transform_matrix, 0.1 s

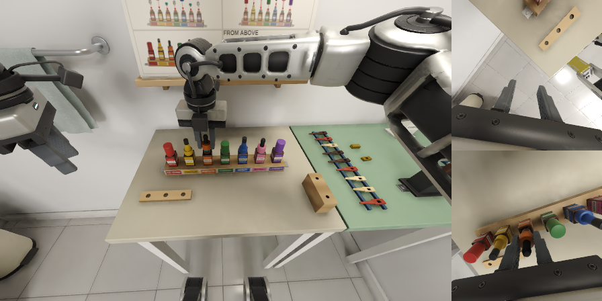R 435 53 106, 0 0 -100, -6 -100 0, 24. L 320 310 172, 0 0 -100, -84 -54 0, 39. Base. Head 0 45. Camera 121 0 393, 71 0 -71, 0 -100 0
right matrix: 0.998 -0.057 0.003 0.435 -0.057 -0.998 0.004 0.053 0.002 -0.004 -1.000 0.106; gripper: 0.024
left matrix: 0.537 -0.843 -0.002 0.320 -0.843 -0.537 -0.001 0.310 0.000 0.002 -1.000 0.172; gripper: 0.039
base: 0.000 0.000 0.000
head: -0.003 0.785

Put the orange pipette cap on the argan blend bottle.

right matrix: 0.975 0.224 0.002 0.435 0.224 -0.975 0.004 0.053 0.003 -0.004 -1.000 0.101; gripper: 0.000
left gripper: 0.040
